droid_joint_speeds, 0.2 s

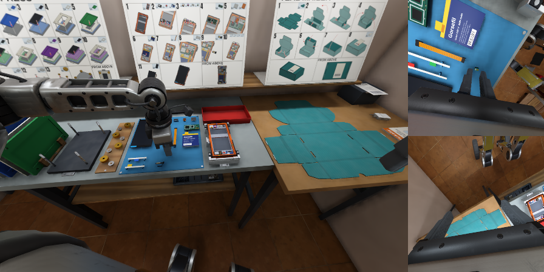R joints 121 69 -86 126 -60 109 -117, 295 -260 246, 0 0 -100, 0 100 0, 110. L joints 86 56 -95 117 -96 84 -1, 388 220 30, 0 0 -100, -88 -48 0, 17. Torso joints 355. Base. Head 15 45. Camera 119 21 408, 68 18 -71, 26 -97 0

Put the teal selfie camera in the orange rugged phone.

[0.00, 0.00, 0.00, 0.00, 0.00, 0.00, 0.00, 0.00, -0.08, -0.01, -0.04, -0.02, -0.08, -0.07, 0.00, 0.84, 0.000, 0.000, 0.000, 0.00, 0.00, 0.00]
